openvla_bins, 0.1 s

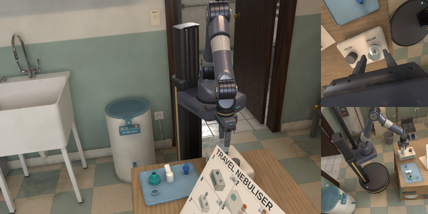R 260 133 1197, 7 88 46, -18 -45 88, 51. Base. Camera 834, -7 -88 -47

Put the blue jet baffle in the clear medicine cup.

118 127 124 128 131 130 117 128 128 128
